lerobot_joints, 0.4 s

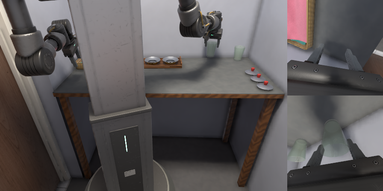R joints 7 20 55 73 -26 -64 13, 397 -714 109, 35 -31 -88, 67 74 0, 66. L joints -10 1 -17 115 6 -86 80, 397 149 132, 32 -12 -94, -88 34 -34, 61. Torso joints 946. Base. Camera -698 55 511, 83 -21 -52, -28 -96 -5
{"right_j1.pos": 7.3, "right_j2.pos": 19.9, "right_j3.pos": 54.7, "right_j4.pos": 73.0, "right_j5.pos": -26.4, "right_j6.pos": -63.6, "right_j7.pos": 13.1, "right_grip.pos": 60, "left_j1.pos": -9.6, "left_j2.pos": 0.9, "left_j3.pos": -17.3, "left_j4.pos": 115.3, "left_j5.pos": 5.8, "left_j6.pos": -86.0, "left_j7.pos": 79.7, "left_grip.pos": 55, "t1.pos": 946.1, "forward.pos": 0.0, "left.pos": 0.0, "turn_left.pos": 0.0}

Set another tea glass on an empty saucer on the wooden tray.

{"right_j1.pos": 5.6, "right_j2.pos": 12.4, "right_j3.pos": 51.4, "right_j4.pos": 88.5, "right_j5.pos": -26.0, "right_j6.pos": -72.3, "right_j7.pos": 17.2, "right_grip.pos": 56, "left_j1.pos": -9.6, "left_j2.pos": 0.9, "left_j3.pos": -17.3, "left_j4.pos": 115.4, "left_j5.pos": 5.8, "left_j6.pos": -86.0, "left_j7.pos": 79.7, "left_grip.pos": 55, "t1.pos": 946.2, "forward.pos": -0.1, "left.pos": 0.0, "turn_left.pos": 0.0}
